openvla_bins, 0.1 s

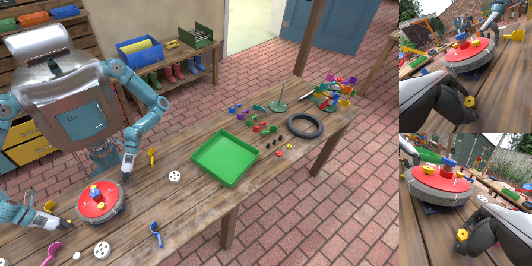R -577 389 947, 17 44 88, 91 27 -32, 22, tips 15 22 124, 15 75 125, 6 44 67. L -372 213 1100, -26 68 68, -9 -72 69, 24, tips 15 -20 124, 15 -74 125, 7 -44 70. Base. Camera 946, -4 -69 -72

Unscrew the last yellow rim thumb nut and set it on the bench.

128 126 126 128 128 128 64 128 128 128 128 128 128 128 128 130 128 126 126 128 128 128 66 128 128 128 128 128 128 128 128 128 128 128 128
